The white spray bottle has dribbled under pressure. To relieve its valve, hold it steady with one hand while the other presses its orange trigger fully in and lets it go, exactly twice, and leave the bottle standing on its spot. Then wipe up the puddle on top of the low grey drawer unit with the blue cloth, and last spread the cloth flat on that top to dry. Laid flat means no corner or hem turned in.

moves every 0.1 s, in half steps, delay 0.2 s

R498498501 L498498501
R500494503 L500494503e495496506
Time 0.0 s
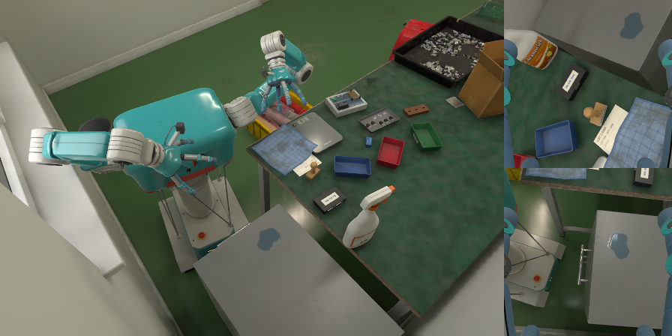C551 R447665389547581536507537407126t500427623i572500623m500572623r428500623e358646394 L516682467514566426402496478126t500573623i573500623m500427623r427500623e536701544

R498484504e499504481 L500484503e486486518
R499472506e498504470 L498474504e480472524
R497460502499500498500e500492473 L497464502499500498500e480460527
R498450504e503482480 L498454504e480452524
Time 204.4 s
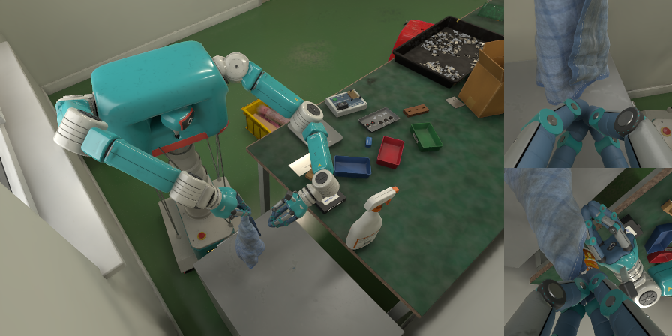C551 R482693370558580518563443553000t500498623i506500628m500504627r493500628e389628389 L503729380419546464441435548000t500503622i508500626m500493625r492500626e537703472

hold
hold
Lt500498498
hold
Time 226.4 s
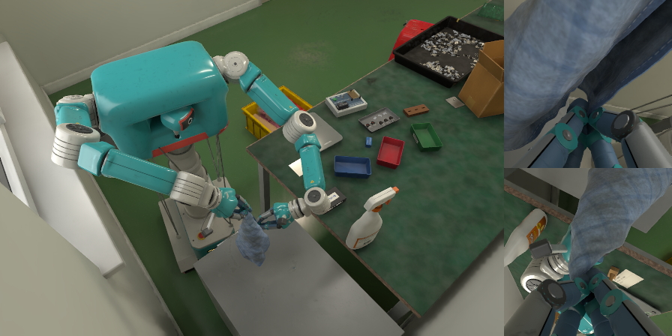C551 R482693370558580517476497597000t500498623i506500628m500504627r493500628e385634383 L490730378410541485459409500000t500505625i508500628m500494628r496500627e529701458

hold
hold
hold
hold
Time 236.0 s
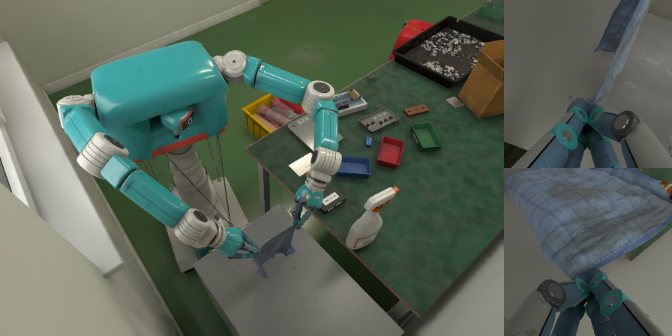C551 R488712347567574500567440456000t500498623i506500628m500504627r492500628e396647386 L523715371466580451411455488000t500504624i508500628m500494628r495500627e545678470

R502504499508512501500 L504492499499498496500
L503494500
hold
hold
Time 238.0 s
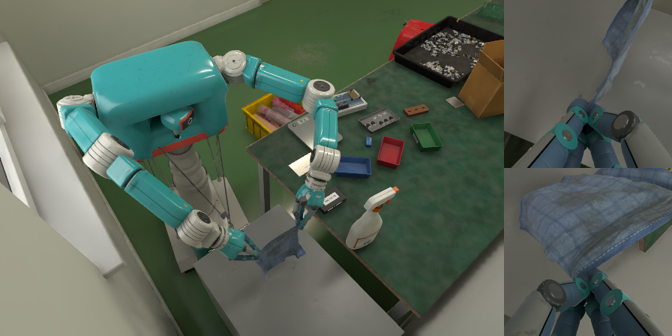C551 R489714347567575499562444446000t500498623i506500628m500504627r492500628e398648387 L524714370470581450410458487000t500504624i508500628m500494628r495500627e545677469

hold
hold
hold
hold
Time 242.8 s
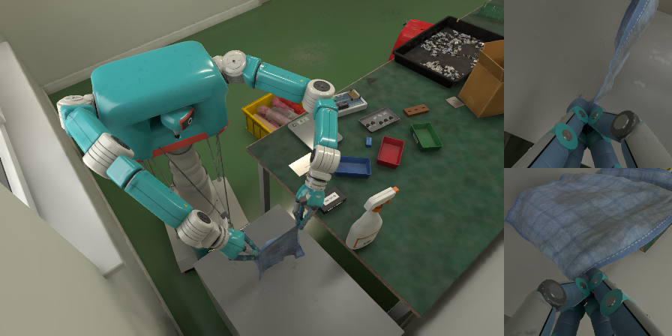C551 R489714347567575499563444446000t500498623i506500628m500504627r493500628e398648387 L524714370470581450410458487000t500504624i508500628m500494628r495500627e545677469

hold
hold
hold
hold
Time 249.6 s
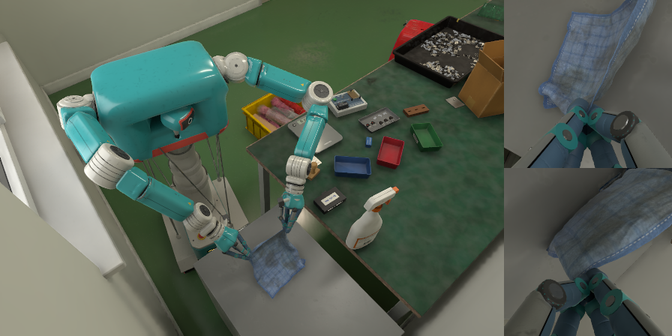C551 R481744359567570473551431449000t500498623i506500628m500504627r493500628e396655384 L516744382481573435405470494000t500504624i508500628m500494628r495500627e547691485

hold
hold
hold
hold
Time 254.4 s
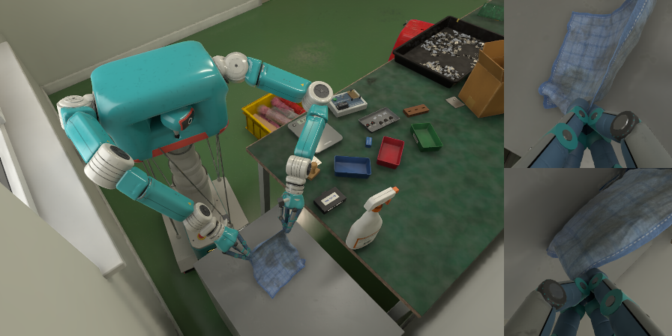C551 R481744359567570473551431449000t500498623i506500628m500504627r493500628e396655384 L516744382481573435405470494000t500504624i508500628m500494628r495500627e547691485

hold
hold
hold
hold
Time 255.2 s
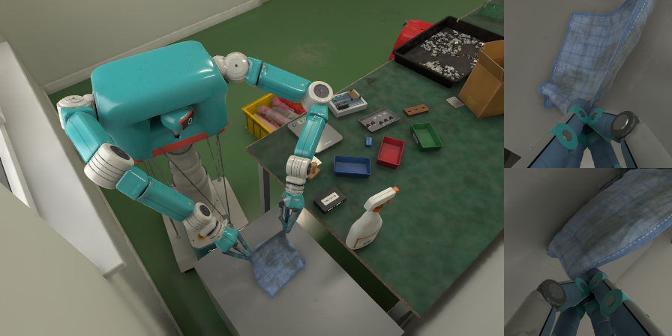C551 R481744359567570473551431449000t500498623i506500628m500504627r493500628e396655384 L516744382481573435405470494000t500504624i508500628m500494628r495500627e547691485

R499486498 L499486498
R498478497 L500478497
R497472495 L499472496
R498466494 L498466494
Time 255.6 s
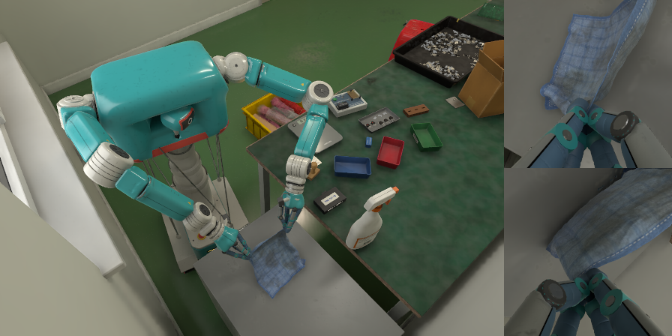C551 R481742358567570473551431449000t500498623i506500628m500504627r493500628e396653384 L516742381481573435405470494000t500504624i508500628m500494628r495500627e547690484

R497462492 L498460494
R497460492 L498458494
R497458492 L499460491
R497462492498502501500 L500464493
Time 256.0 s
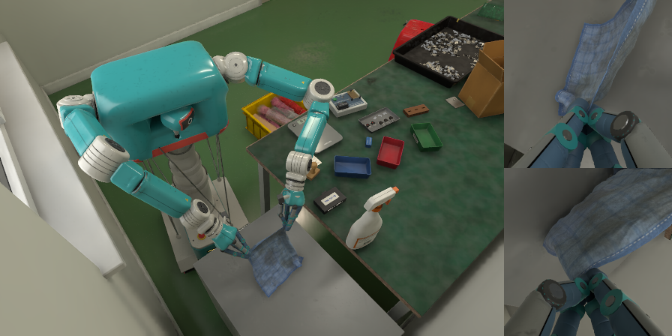C551 R481735357567570473551431449000t500498623i506500628m500504627r493500628e395647385 L516734380481573435405470494000t500504624i508500628m500494628r495500627e548686483

R498470494 L499468496
R499478496500500500500 L500476497
R498484497 L499484498
hold
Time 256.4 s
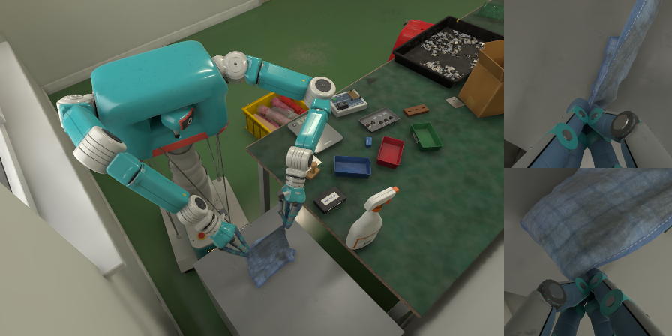C551 R480728355566570473551431448000t500498623i506500628m500504627r493500628e395642386 L516728378481573435405470494000t500504624i508500628m500494628r495500627e548684482

hold
hold
hold
hold
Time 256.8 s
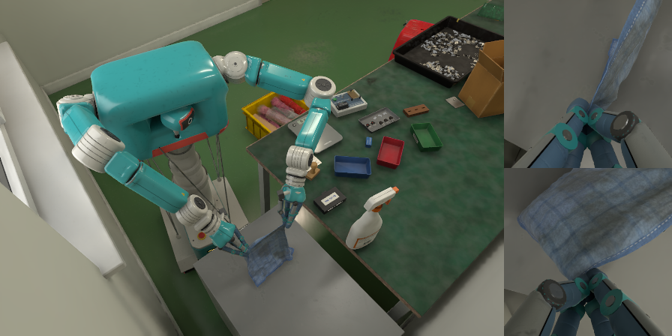C551 R480727355566570473551431448000t500498623i506500628m500504627r493500628e395641386 L515727378481573435405470494000t500504624i508500628m500494628r495500627e548683482

R498496501
hold
hold
hold
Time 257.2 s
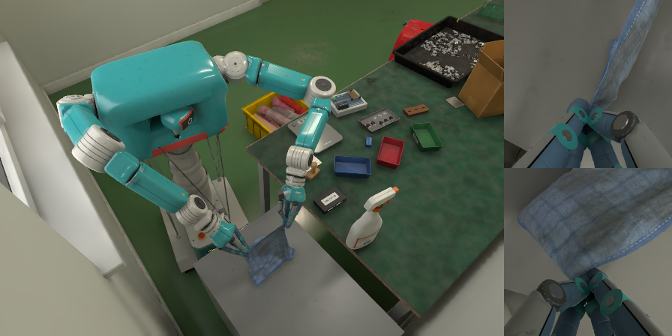C551 R480727355566570473551431448000t500498623i506500628m500504627r493500628e395641386 L515727378481573435405470494000t500504624i508500628m500494628r495500627e548683482

hold
hold
hold
hold
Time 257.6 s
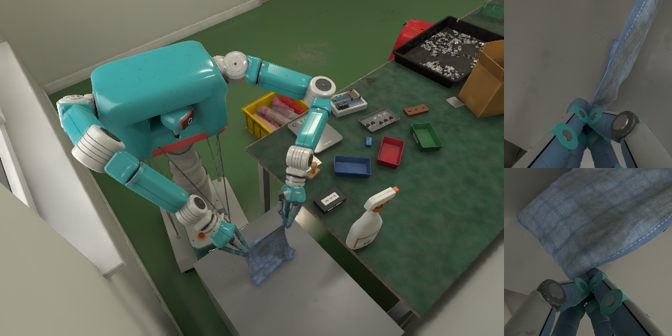C551 R480727355566570473551431448000t500498623i506500628m500504627r493500628e395641386 L515727378481573435405470494000t500504624i508500628m500494628r495500627e548683482

hold
hold
hold
hold
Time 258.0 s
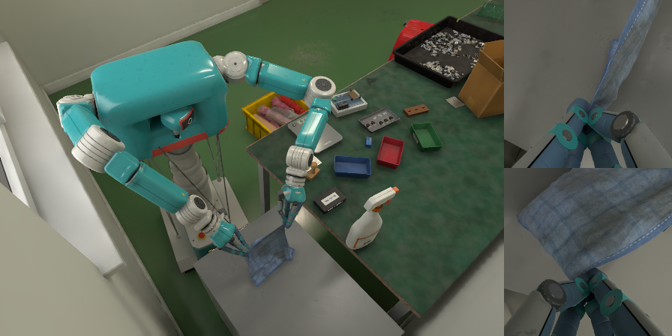C551 R480727355566570473551431448000t500498623i506500628m500504627r493500628e395641386 L515727378481573435405470494000t500504624i508500628m500494628r495500627e548683482

hold
hold
hold
hold
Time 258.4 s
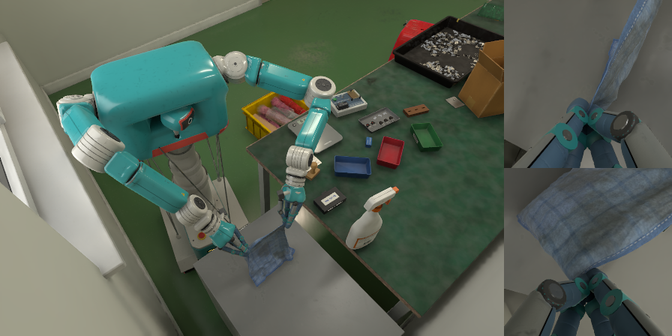C551 R480727355566570473551431448000t500498623i506500628m500504627r493500628e395641386 L515727378481573435405470494000t500504624i508500628m500494628r495500627e548683482

hold
hold
hold
hold
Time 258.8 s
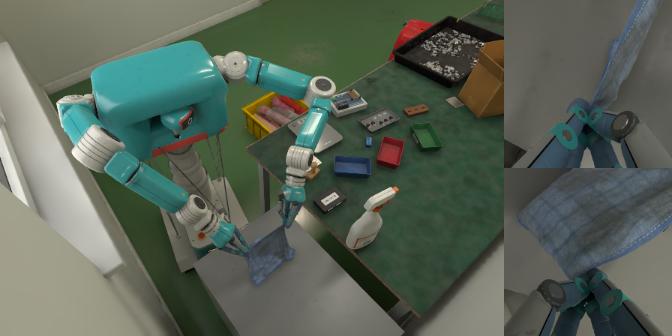C551 R480727355566570473551431448000t500498623i506500628m500504627r493500628e395641386 L515727378481573435405470494000t500504624i508500628m500494628r495500627e548683482

hold
hold
hold
hold
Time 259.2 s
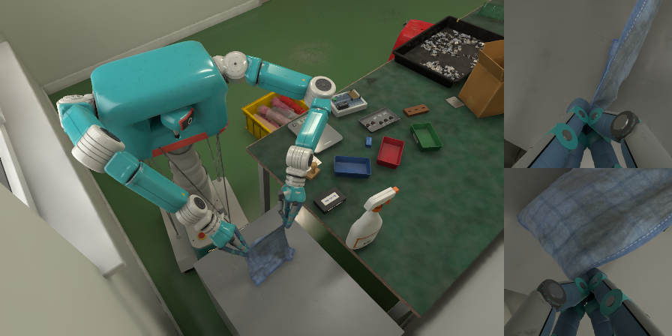C551 R480727355566570473551431448000t500498623i506500628m500504627r493500628e395641386 L515727378481573435405470494000t500504624i508500628m500494628r495500627e548683482

hold
hold
hold
hold
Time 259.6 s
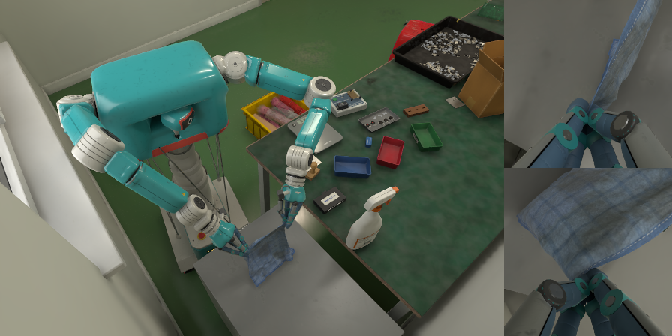C551 R480727355566570473551431448000t500498623i506500628m500504627r493500628e395641386 L515727378481573435405470494000t500504624i508500628m500494628r495500627e548683482

hold
hold
hold
hold
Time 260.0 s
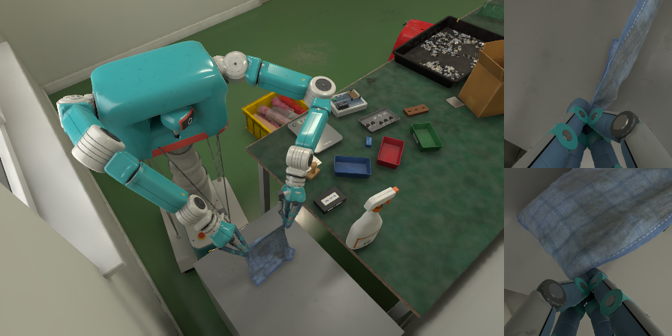C551 R480727355566570473551431448000t500498623i506500628m500504627r493500628e395641386 L515727378481573435405470494000t500504624i508500628m500494628r495500627e548683482

hold
hold
hold
hold
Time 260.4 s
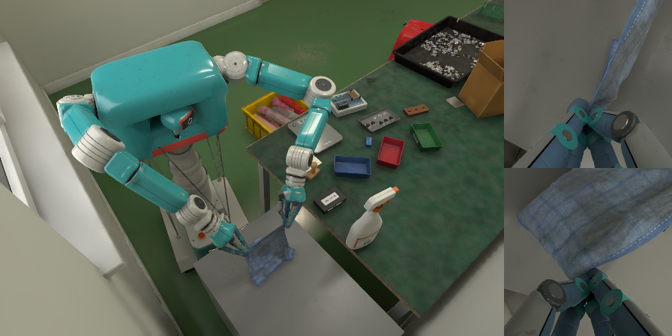C551 R480727355566570473551431448000t500498623i506500628m500504627r493500628e395641386 L515727378481573435405470494000t500504624i508500628m500494628r495500627e548683482

hold
hold
hold
hold
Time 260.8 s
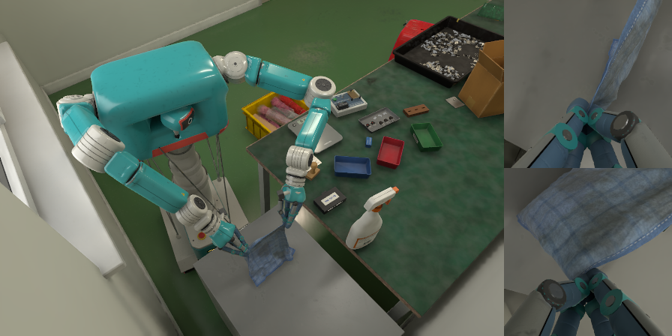C551 R480727355566570473551431448000t500498623i506500628m500504627r493500628e395641386 L515727378481573435405470494000t500504624i508500628m500494628r495500627e548683482

hold
hold
hold
hold
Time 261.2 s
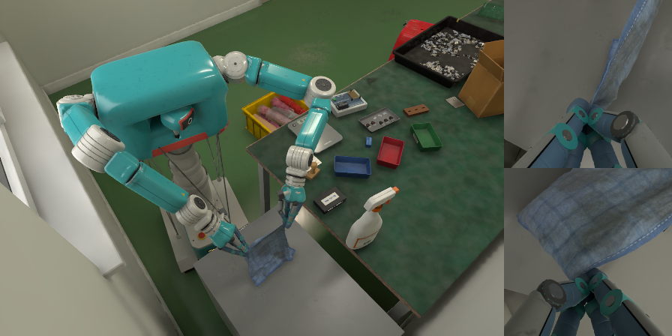C551 R480727355566570473551431448000t500498623i506500628m500504627r493500628e395641386 L515727378481573435405470494000t500504624i508500628m500494628r495500627e548683482

hold
hold
hold
hold
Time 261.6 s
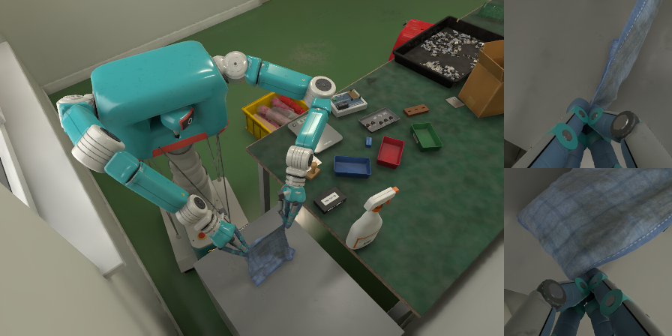C551 R480727355566570473551431448000t500498623i506500628m500504627r493500628e395641386 L515727378481573435405470494000t500504624i508500628m500494628r495500627e548683482

hold
hold
hold
hold
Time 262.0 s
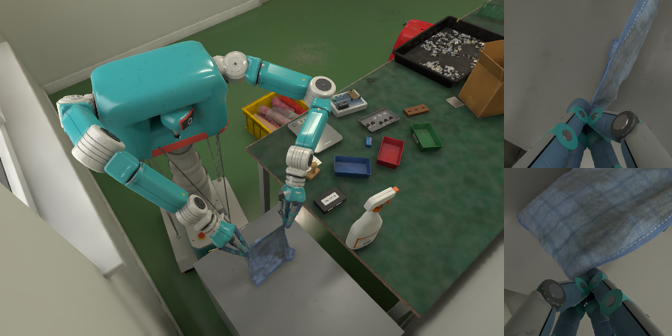C551 R480727355566570473551431448000t500498623i506500628m500504627r493500628e395641386 L515727378481573435405470494000t500504624i508500628m500494628r495500627e548683482

hold
hold
hold
hold
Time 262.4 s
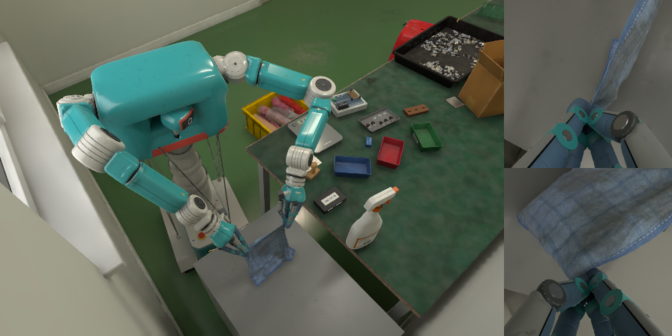C551 R480727355566570473551431448000t500498623i506500628m500504627r493500628e395641386 L515727378481573435405470494000t500504624i508500628m500494628r495500627e548683482

hold
hold
hold
hold
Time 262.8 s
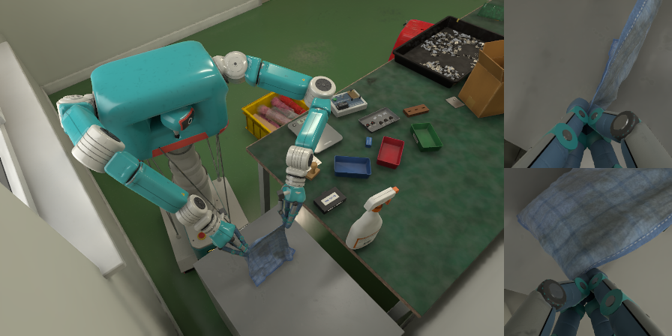C551 R480727355566570473551431448000t500498623i506500628m500504627r493500628e395641386 L515727378481573435405470494000t500504624i508500628m500494628r495500627e548683482

hold
hold
hold
hold
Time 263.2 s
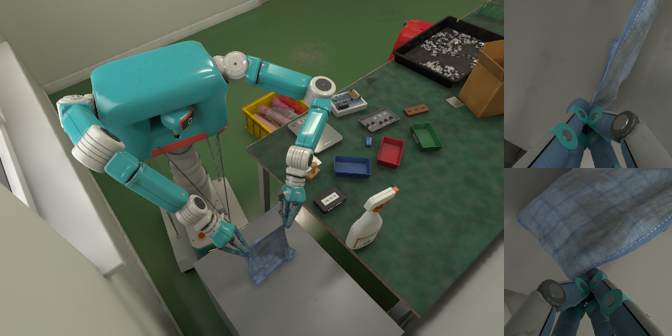C551 R480727355566570473551431448000t500498623i506500628m500504627r493500628e395641386 L515727378481573435405470494000t500504624i508500628m500494628r495500627e548683482

hold
Re495506493
Re486508488
hold
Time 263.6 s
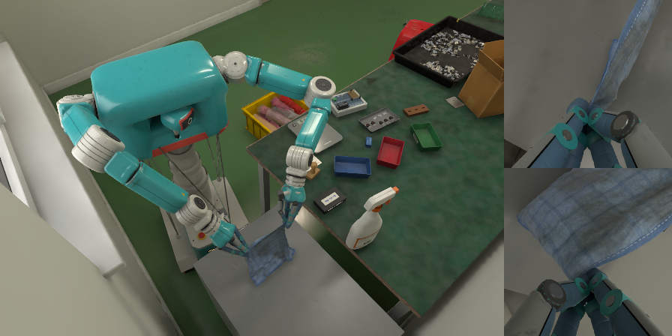C551 R480727355567570473551431448000t500498623i506500628m500504627r493500628e394641386 L515727378481573435405470494000t500504624i508500628m500494628r495500627e548683482

Re489510488
R500498503e483516483
Re480516482
Re479520481
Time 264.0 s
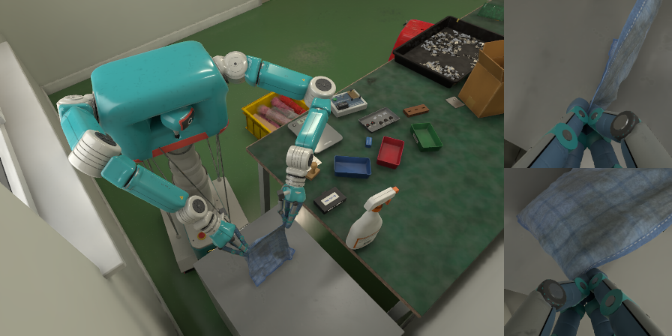C551 R480727355567569473551431448000t500498623i506500628m500504627r493500628e391644383 L515727378481573435405470494000t500504624i508500628m500494628r495500627e548683482

Re474526477
Re474530477
R498496501e470538475
Re470544475
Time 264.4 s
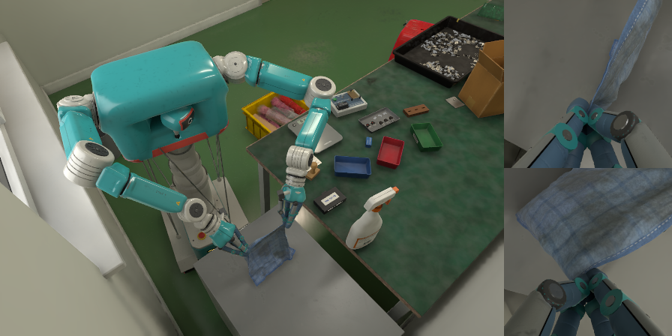C551 R480727355567569473551431448000t500498623i506500628m500504627r493500628e386649378 L515727378481573435405470494000t500504624i508500628m500494628r495500627e548683482

Re467550477
R500496503e470560479
Re474560484
Re475564489
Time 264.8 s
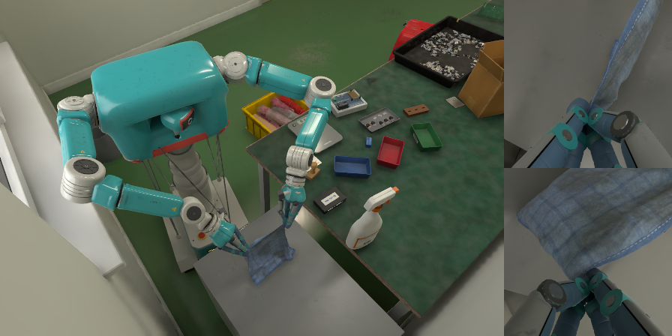C551 R480727355567569473551431448000t500498623i506500628m500504627r493500628e379660373 L515727378481573435405470494000t500504624i508500628m500494628r495500627e548683482

Re475566493
Re479568498
Re487568502
R501496502e489570508
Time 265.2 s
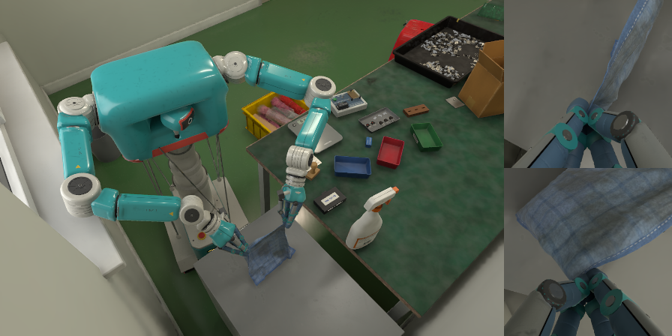C551 R480727355567569473551431448000t500498623i506500628m500504627r493500628e374674372 L515727378481573435405470494000t500504624i508500628m500494628r495500627e548683482

Re495570513
R498498501 L497498500
hold
hold
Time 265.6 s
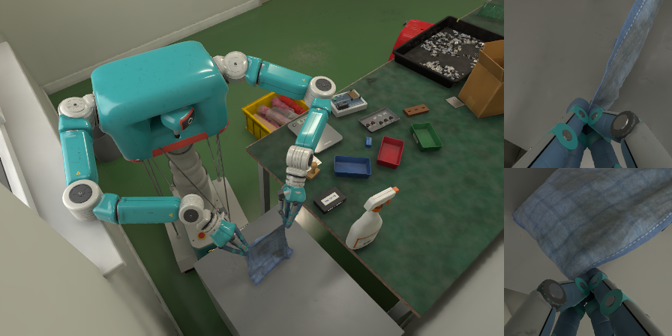C551 R481727355567569472551431449000t500498623i506500628m500504627r493500628e374678372 L516728378481573435405470494000t500504624i508500628m500494628r495500627e548684482

hold
hold
hold
hold
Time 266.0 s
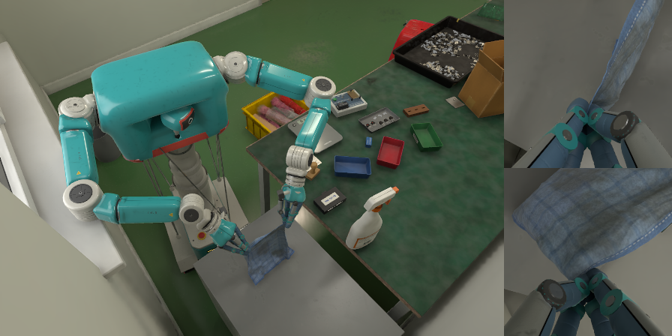C551 R481727355567569473551431449000t500498623i506500628m500504627r493500628e373678372 L515727378481573435405470494000t500504624i508500628m500494628r495500627e548684482

hold
hold
hold
hold
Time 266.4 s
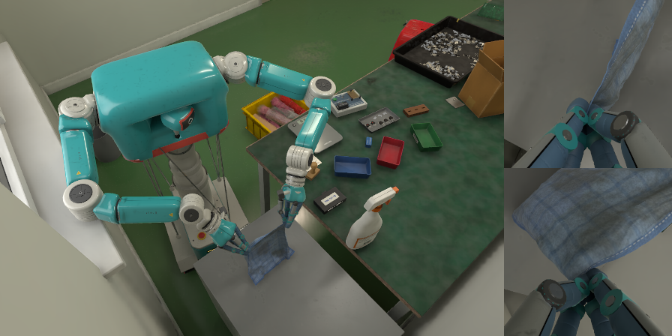C551 R481727355567569473551431449000t500498623i506500628m500504627r493500628e373678372 L515727378481573435405470494000t500504624i508500628m500494628r495500627e548684482

hold
hold
hold
hold
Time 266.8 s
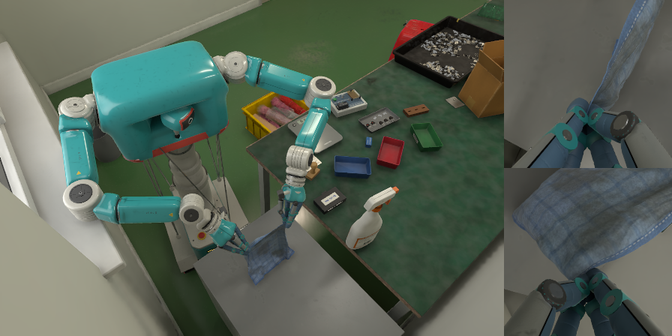C551 R481727355567569473551431449000t500498623i506500628m500504627r493500628e373678372 L515727378481573435405470494000t500504624i508500628m500494628r495500627e548684482

hold
hold
hold
hold
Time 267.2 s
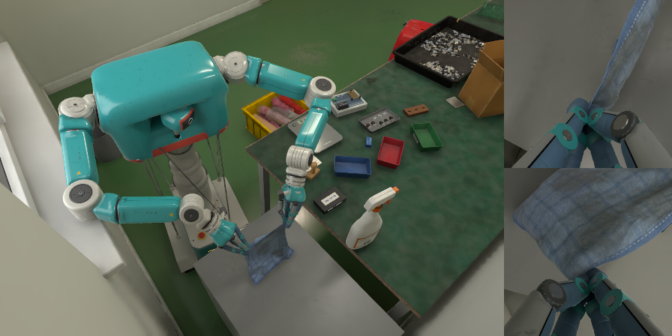C551 R481727355567569473551431449000t500498623i506500628m500504627r493500628e373678372 L515727378481573435405470494000t500504624i508500628m500494628r495500627e548684482

hold
hold
hold
hold
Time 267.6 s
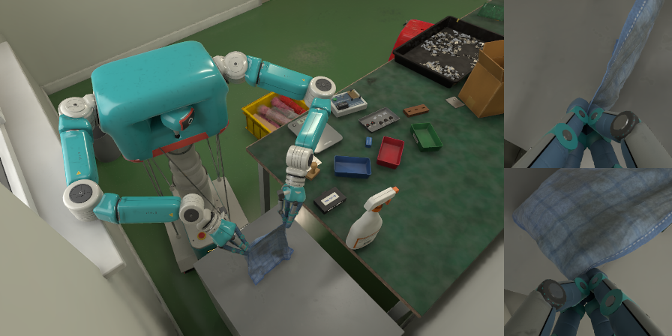C551 R481727355567569473551431449000t500498623i506500628m500504627r493500628e373678372 L515727378481573435405470494000t500504624i508500628m500494628r495500627e548684482

hold
hold
hold
Lt500470475
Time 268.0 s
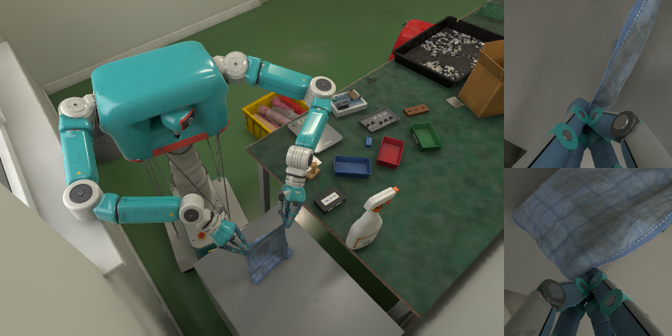C551 R481727355567569473551431449000t500498623i506500628m500504627r493500628e373678372 L515727378481573435405470494000t500504624i508500628m500494628r495500627e548684482

hold
hold
hold
hold
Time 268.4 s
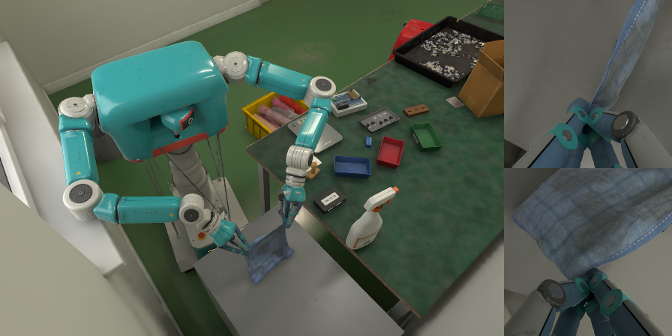C551 R481727355567569473551431449000t500498623i506500628m500504627r493500628e373678372 L515727378481573435405470494000t500504624i508500628m500494628r495500627e548684482

hold
hold
hold
hold
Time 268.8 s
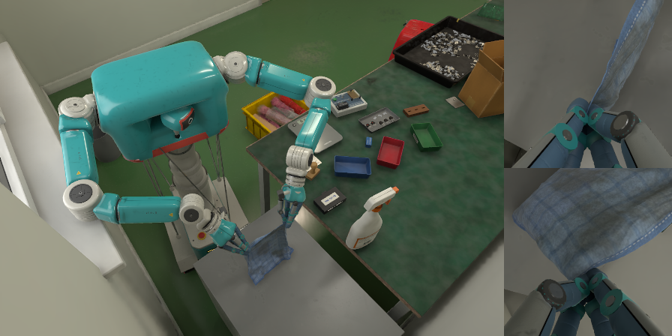C551 R481727355567569473551431449000t500498623i506500628m500504627r493500628e373678372 L515727378481573435405470494000t500504624i508500628m500494628r495500627e548684482

hold
hold
hold
hold
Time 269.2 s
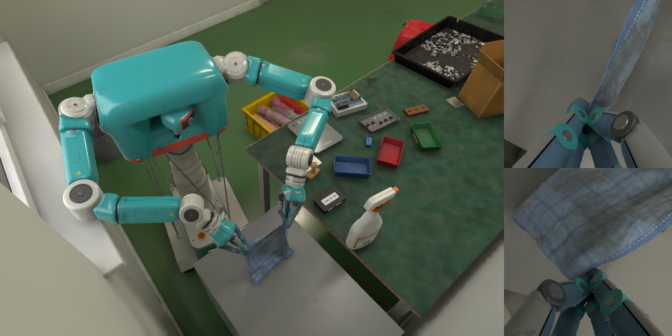C551 R481727355567569473551431449000t500498623i506500628m500504627r493500628e373678372 L515727378481573435405470494000t500504624i508500628m500494628r495500627e548684482

hold
hold
hold
hold
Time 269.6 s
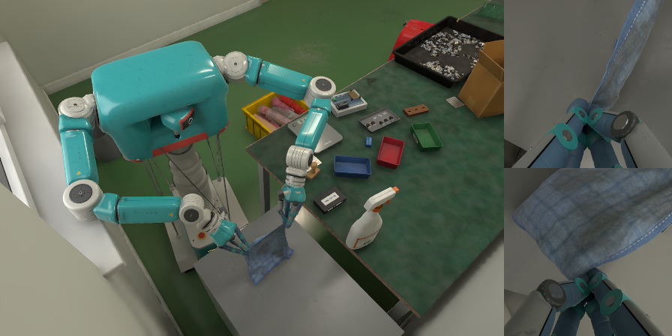C551 R481727355567569473551431449000t500498623i506500628m500504627r493500628e373678372 L515727378481573435405470494000t500504624i508500628m500494628r495500627e548684482

hold
hold
Re503478498
R498498497e510452497
